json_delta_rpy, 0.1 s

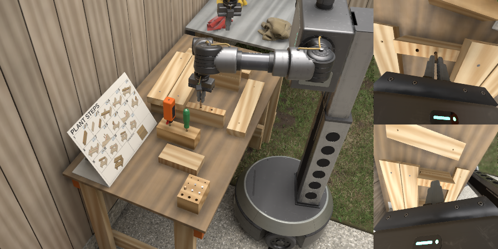R 423 -289 316, 1 0 -100, -97 -23 0, 0. L 498 66 139, 0 0 -100, 97 -23 0, 8. Base. Camera 319 1454 1338, 13 -70 -70, -98 -17 0

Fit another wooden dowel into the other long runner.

{"left": {"position": {"x": -0.1, "y": -0.3, "z": -5.4}, "grip": 0.00}}
